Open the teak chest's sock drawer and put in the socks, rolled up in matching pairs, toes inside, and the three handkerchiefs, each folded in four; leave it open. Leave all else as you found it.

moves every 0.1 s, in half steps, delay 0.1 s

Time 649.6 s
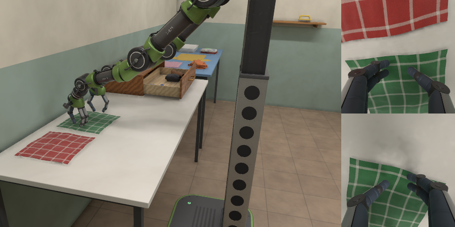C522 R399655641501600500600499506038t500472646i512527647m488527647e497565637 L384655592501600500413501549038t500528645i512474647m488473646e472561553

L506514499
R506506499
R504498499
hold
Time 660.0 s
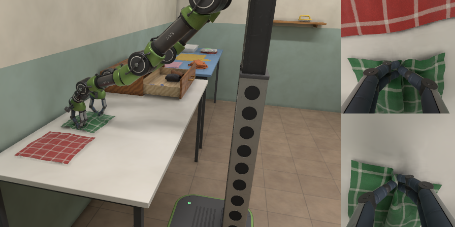C522 R399659640500600500600500505000t500489646i512505646m488505647e497570637 L385659593500600500412500547000t500508645i512495646m488496646e472566553

L504494499t500493497i500504498m500503498
L504492499t500499499i500498499m500497500
L501490498t500505500i500492500m500491500
Lt500504501i500494500m500493501
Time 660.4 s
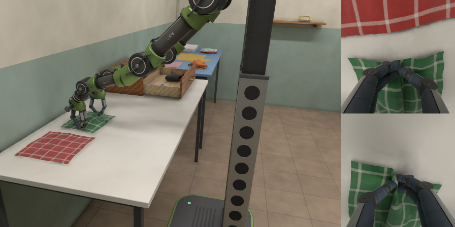C522 R399659640500600500600500505000t500489646i512505646m488505647e497570637 L385658593501600500412501547000t500508645i512494646m488495646e473567553

L503492497t500509501i500490501m500490501
L503494497t500505501i500495501m500495501
Lt500507500i500493500m500493500
Lm500495500
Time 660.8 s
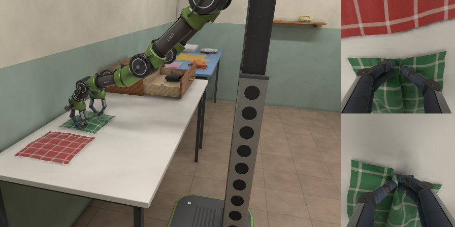C522 R399659640500600500600500505000t500489646i512505646m488505647e497570637 L385657593500600500412501547013t500516646i512486647m488486647e474568552

hold
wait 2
Lt500503500i500497500m500497500
L501498498
hold
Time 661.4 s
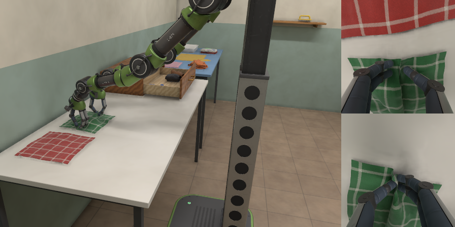C522 R399659640500600500600500505000t500489646i512505646m488505647e497570637 L385657592501600500412501547023t500521645i512481646m488481647e474568552

hold
Lt500503500i500497500m500497500
Li500497500
hold
hold
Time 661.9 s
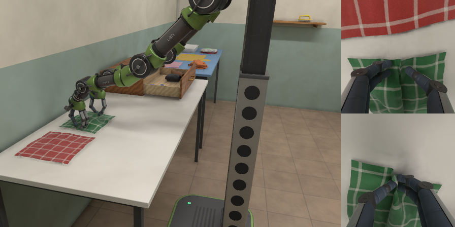C522 R399659640500600500600500505000t500489646i512505646m488505647e497570637 L385657592501600500412501547031t500525646i512477647m488477647e474568552

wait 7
L502498500
hold
hold
L501500498
hold
hold
L499502502t500497499i500502499m500502499
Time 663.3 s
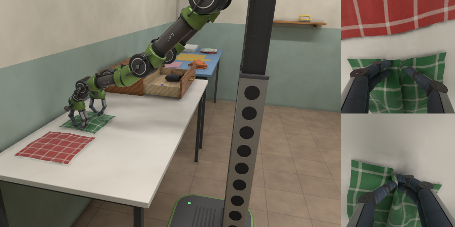C522 R399659640500600500600500505000t500489646i512505646m488505647e497570637 L385658592501600500412501547032t500525646i512476647m488476647e474567552

L497504505t500494499i500504499m500505499
Lt500498500i500501500m500502500
Lt500496499i500503500m500504499
Lt500502501i500499501m500499501
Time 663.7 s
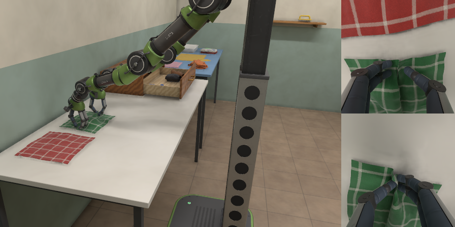C522 R399659640500600500600500505000t500489646i512505646m488505647e497570637 L384659593501600500412501547026t500521645i512479646m488479646e471565553

L502498500
hold
Lm500499500
hold
hold
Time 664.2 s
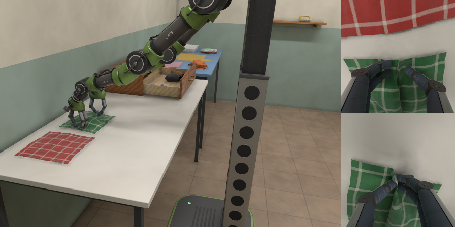C522 R399659640500600500600500505000t500489646i512505646m488505647e497570637 L384659593501600500412501547028t500523646i512478647m488478647e471564554

hold
L504500499
hold
L504502499
L504502499
Lt500501500
Lt500495500i500505500m500505500
hold
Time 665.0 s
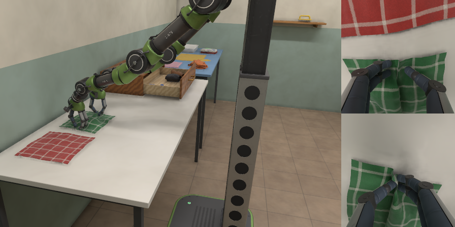C522 R399659640500600500600500505000t500489646i512505646m488505647e497570637 L384659593500600500412500547027t500522646i512478647m488478647e470564554

Lt500495500i500505500m500505500
Lt500495500i500505500m500505500
Lt500495500i500505500m500505500
Lt500495500i500505500m500505500
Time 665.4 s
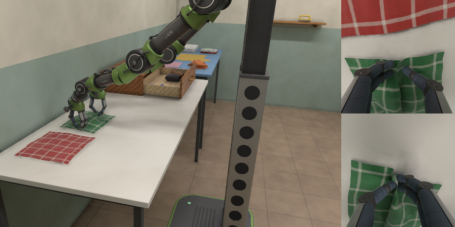C522 R399659640500600500600500505000t500489646i512505646m488505647e497570637 L384659593500600500412500547017t500517645i512483647m488483647e470564554

Lt500495500i500505500m500505500
Lt500495500i500505500m500505500
Lt500495500i500505500m500505500
Lt500495500i500506500m500505500
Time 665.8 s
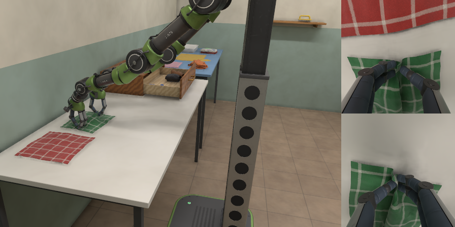C522 R399659640500600500600500505000t500489646i512505646m488505647e497570637 L384659593500600500412500547007t500512646i512488647m488489647e470564554

Lt500499500m500506500
Li500502499m500506500
Lm500507499
Lm500507499
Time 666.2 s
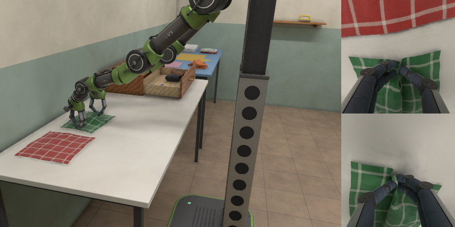C522 R399659640500600500600500505000t500489646i512505646m488505647e497570637 L384659593500600500412500547004t500512647i512489648m488493648e470564554

L506502499t500493498i500507498m500504498
Lt500489496i500510497m500506497
Lt500486494i500513495m500508495
hold
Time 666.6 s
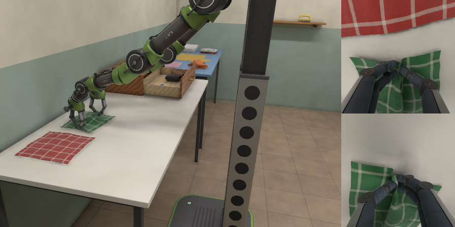C522 R399659640500600500600500505000t500489646i512505646m488505647e497570637 L384659593500600500412500547002t500511646i512489648m488496647e470564554

hold
Li500507497
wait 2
L504502499
hold
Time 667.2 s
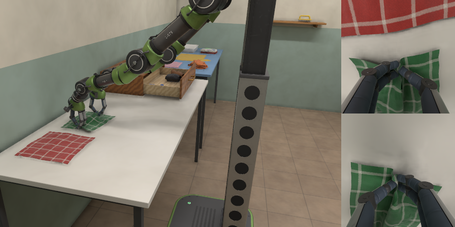C522 R399659640500600500600500505000t500489646i512505646m488505647e497570637 L384659593500600500412500547000t500508645i512494646m488496646e470564554

hold
hold
L506500499
hold
hold
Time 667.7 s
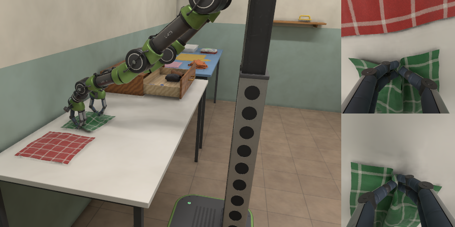C522 R399659640500600500600500505000t500489646i512505646m488505647e497570637 L384659593500600500412500547000t500508645i512494646m488496646e470563554

hold
L506502499
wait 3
R506498499500498498500 L506494499
R506490499 L506486499500502500500
R506476501 L506474499500504500500
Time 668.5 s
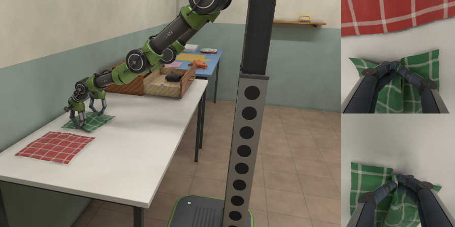C522 R399659640500600500600500505000t500489646i512505646m488505647e497570637 L384659593500600500412500547000t500508645i512494646m488496646e470564554

R504462501500498500500 L506462499
R504452499500496502500 L510452498500506502500
R504448499 L510446498
R504446499499496502500 L508444498503506503500
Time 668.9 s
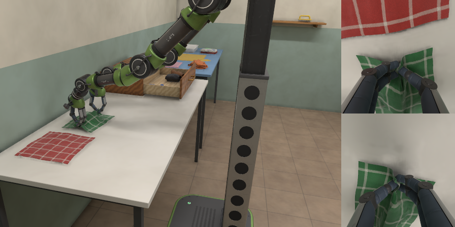C522 R400654640500600500600500506000t500491645i512504646m488504647e500573637 L384654593500600500413500549000t500508645i512494646m488496646e475569552

R504446499499498504500 L507444496503504505500
R504446501499498506500 L507446496503504505500
R504446499500498508500 L508446498503502505500
R504446499499496506500 L508446498503502505500
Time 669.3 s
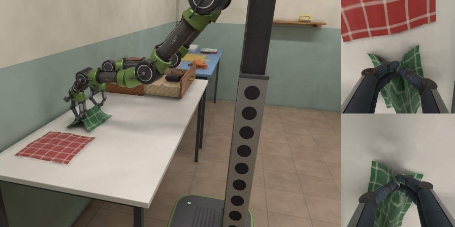C522 R400645639498600499600502508000t500491645i512504646m488504647e504576637 L385645593498600501415497552000t500508645i512494646m488496646e481574549

R504444499499496506500 L508446498505502505500
R504446499499498506500 L506446499506502507500
R504446499500498508500 L505444497504504507500
R502446500500498508500 L507446496504504507500
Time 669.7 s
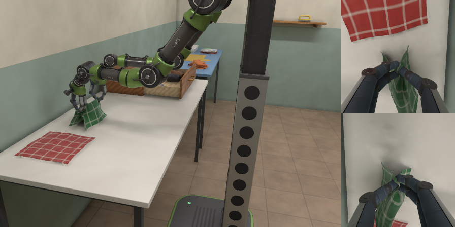C522 R400637639494600499599506510000t500491645i512504646m488504647e508578637 L386636593494600504415493553000t500508645i512494646m488496646e484577547

R504446499499498506500 L506444499
R502448501498498507500 L508450498503502505500
R502452501499498506500 L506454499503502505500
R502462501499498506500 L506462499
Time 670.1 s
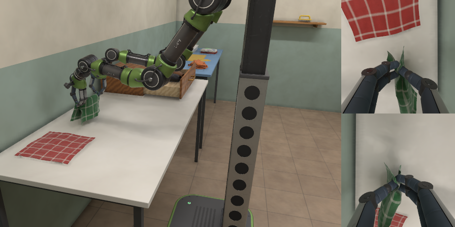C522 R400628639490599499599511511000t500491645i512504646m488504647e510579637 L387627593491599506417489554000t500508645i512494646m488496646e487579546

R504472499 L504470499503502503500
R504482499 L504480499
hold
hold
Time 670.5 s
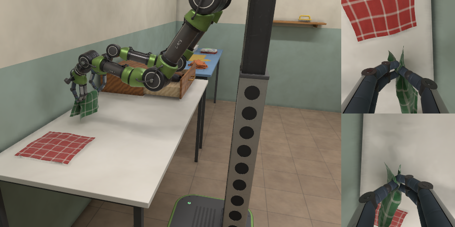C522 R400622640487599498598513512000t500491645i512504646m488504647e511580637 L387622593489599508417486555000t500508645i512494646m488496646e488580545

hold
hold
hold
R501500498
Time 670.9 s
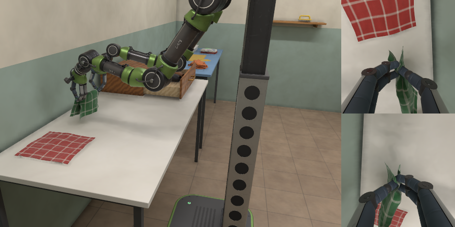C522 R400622640487599498598513512000t500491645i512504646m488504647e511580637 L387622593489599508418486555000t500508645i512494646m488496646e488580545

R500502498
hold
hold
hold
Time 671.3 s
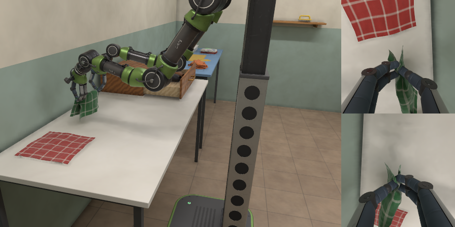C522 R400623639487599498598513512000t500491645i512504646m488504647e511580637 L387622593489599508418486555000t500508645i512494646m488496646e488580545

hold
R502498500499500502500 L502500500500500502500
R504500501499500506500 L504500499503500505500
R504502501498500511500 L504502499504500507500
R506504501499500513500 L506504499507500511500
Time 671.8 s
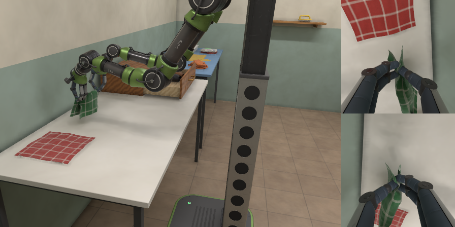C522 R400623639485599498598515512000t500491645i512504646m488504647e511580637 L387622593487599509418484555000t500508645i512494646m488496646e488580545

R506506501497500515500 L506506499509500512500
R504508501498500517500 L505508497510500516500
R506512499498500519500 L507510496510500516500
R506510499498500519500 L509512496510500516500
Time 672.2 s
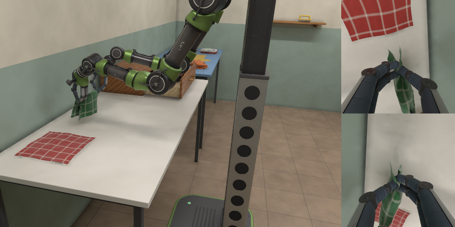C522 R400624639477597497597523511000t500491645i512504646m488504647e516583637 L387623592480597514419476554000t500508645i512494646m488496646e493583543

R508512498498500519500 L512512497510500516500
R508514500496500519500 L512514497510500516500
R510516500496500519500 L512514497510500516500
R512516499498500519500 L513516495512500516500
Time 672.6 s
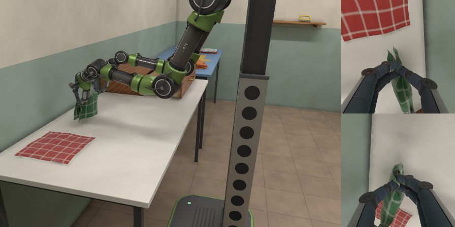C522 R401626639466594496593534511000t500491645i512504646m488504647e522586637 L389626592471594519422465552000t500508645i512494646m488496646e499586541

R514516497498500519500 L517516494512500516500
R519520495498500517500 L523518492510500514500
R527520493497500515500 L531520492507500513500
R537520493499500513500 L537520491507500511500
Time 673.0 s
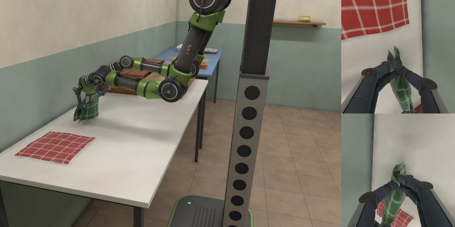C522 R403629639457590494589543511000t500491645i512504646m488504647e528588637 L391628591463590525425456550000t500508645i512494646m488496646e505588538

R541520490498500511500 L541522490506500509500
R543520490500500508500 L543520490506500507500
R541522490499500506500 L541522490
R541524490 L539524491
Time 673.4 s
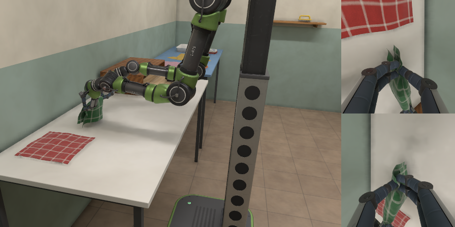C522 R409633637452587494587549510000t500491645i512504646m488504647e537591636 L397632590459587528428450548000t500508645i512494646m488496646e513591535

R537526491 L535524491
R531522492 L533524492
R525520494 L525518494
R519514495 L521516495
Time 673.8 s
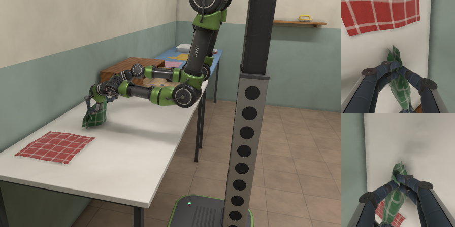C522 R415637636451587494586550510000t500491645i512504646m488504647e543592635 L403636588459587528428450548000t500508645i512494646m488496646e519592532

hold
R508504498
hold
hold
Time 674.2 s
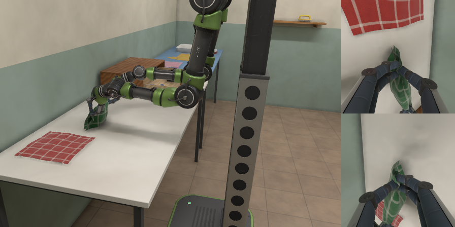C522 R417639636451587494586550510000t500491645i512504646m488504647e546592635 L405638588459587528428450548000t500508645i512494646m488496646e521593532

hold
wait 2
R504490499 L506492499
R508482498 L510484498
R516472496 L516472496
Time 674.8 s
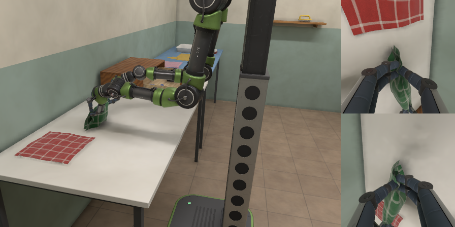C522 R417638636451587494586550510000t500491645i512504646m488504647e546592635 L405638588459587528428450548000t500508645i512494646m488496646e521593532

R521464495 L521464495
R531460492 L532458494
R539460492 L539458492
R547464489 L547464489
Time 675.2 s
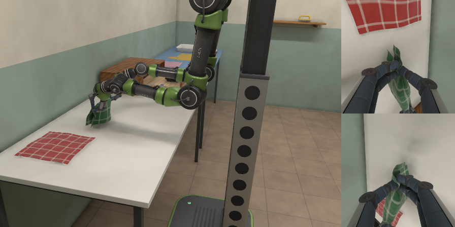C522 R421633635451587494586550510000t500491645i512504646m488504647e549593635 L409632587459587528428450548000t500508645i512494646m488496646e524593530

R552470487 L551468488
R554474487 L554476487
R556480486 L556482486
R558490486 L558490486
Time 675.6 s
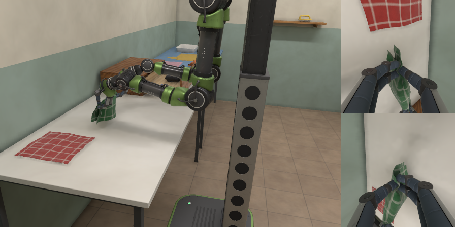C522 R429628633451587494586550510000t500491645i512504646m488504647e557593634 L417627585459587528428450548000t500508645i512494646m488496646e531593527

R558498486 L558498486
R551512488 L552512487
R539524491 L539524491
R517538496 L516538496
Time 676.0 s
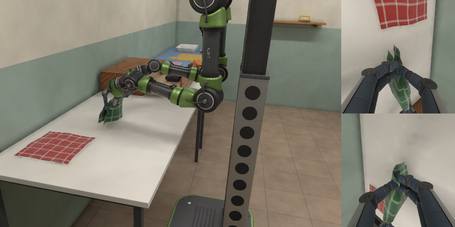C522 R438628631451587494586550510000t500491645i512504646m488504647e566593634 L426627583459587528428450548000t500508645i512494646m488496646e540593524

R494544501 L494546501
R473546507499500496500 L473546507498500499500
R461540509501500494500 L461540509497500497500
R453534511501500494500 L453534511497500495500
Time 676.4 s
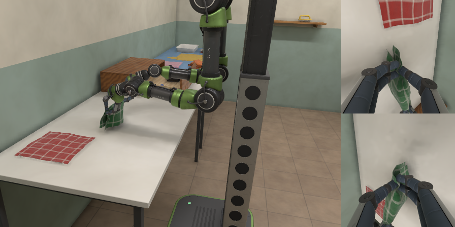C522 R437635631452587494587549510000t500491645i512504646m488504647e566593634 L425635583459587527428451548000t500508645i512494646m488496646e540593523

R453530511502500491500 L451530512496500493500
R455528511502500491500 L455528511494500491500
R459524510502500489500 L461526509494500491500
R467520508502500489500 L469520508494500491500
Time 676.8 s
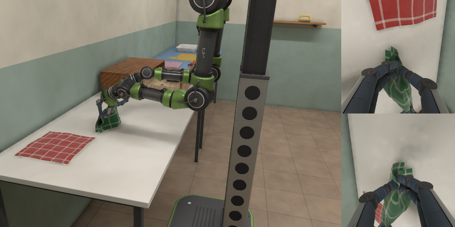C522 R429641633456590494589544511000t500491645i512504646m488504647e556593634 L417640585463589525426455550000t500508645i512494646m488496646e531593527

R477516506 L477516506
R486508503501500496500 L486508503497500497500
R496504501 L494502501
hold
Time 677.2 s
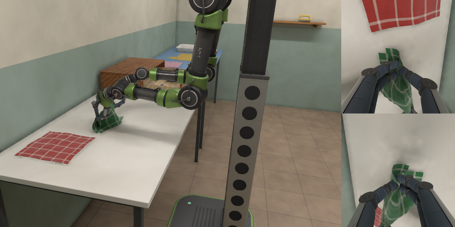C522 R425644634460591495591540511000t500491645i512504646m488504647e549593634 L413643586466591523424459551000t500508645i512494646m488496646e525593530

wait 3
L502500500
hold
L502502500
hold
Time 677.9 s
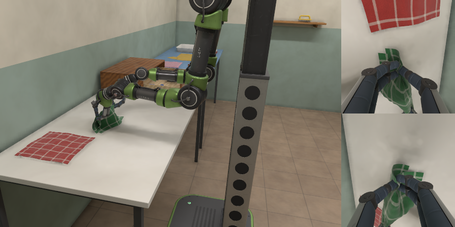C522 R425644634460592495591540511000t500491645i512504646m488504647e549593634 L413643586466591523424459551000t500508645i512494646m488496646e524593530

hold
hold
R496500501500502498500 L496500501500498498500
R492504502501502496500 L492504502497498497500
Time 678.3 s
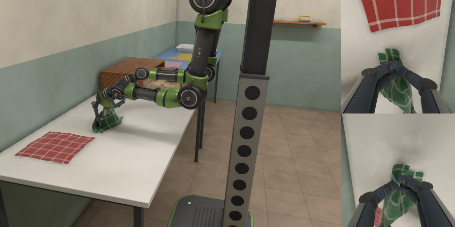C522 R425644634460592495591540511000t500491645i512504646m488504647e549593634 L413643586466591523424459551000t500508645i512494646m488496646e524593530

R484508504502502491500 L485508506494498493500
R479512505501500487500 L479512507493500489500
R473512507503500485500 L473512509493500487500
R469514508502502483500 L471514507490498486500
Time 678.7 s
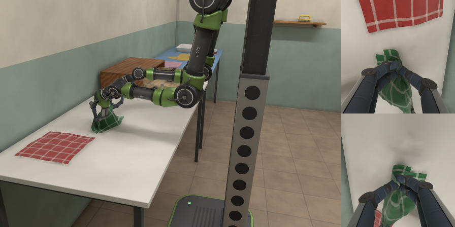C522 R422645634465594496593535510000t500491645i512504646m488504647e545592635 L410645587470593520422464551000t500508645i512494646m488496646e521592532

R466514506502502481500 L469514508490498484500
R468516506502502481500 L467514508490498484500
R466516506502502481500 L467516508490498484500
R469516508502500483500 L469516508490500486500
